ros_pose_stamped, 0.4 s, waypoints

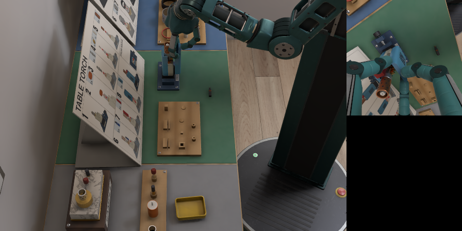R 139 -440 139, -1 1 -100, 52 86 0, 30, tips 0 -32 152, 3 1 142, -29 17 152. Base. Camera 1082 65 1209, -52 -30 -80, -48 88 -1
pose: {position: {x: 0.1393, y: -0.4402, z: 0.1392}, orientation: {x: -0.268, y: -0.963, z: -0.004, w: 0.006}}
gripper: {position: 0.0296}
thumb: {thumb_x: 0.0000, thumb_y: -0.0323, thumb_z: 0.1521}
index: {index_x: 0.0026, index_y: 0.0015, index_z: 0.1416}
middle: {middle_x: -0.0295, middle_y: 0.0170, middle_z: 0.1523}
base: {forward: 0.0000, left: 0.0000, turn_left: 0.000}

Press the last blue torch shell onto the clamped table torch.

pose: {position: {x: 0.1416, y: -0.4458, z: 0.1389}, orientation: {x: -0.268, y: -0.963, z: -0.003, w: 0.006}}
gripper: {position: 0.0149}
thumb: {thumb_x: 0.0000, thumb_y: -0.0083, thumb_z: 0.1431}
index: {index_x: 0.0034, index_y: 0.0018, index_z: 0.1422}
middle: {middle_x: 0.0005, middle_y: 0.0010, middle_z: 0.1383}
base: {forward: 0.0002, left: 0.0000, turn_left: 0.000}
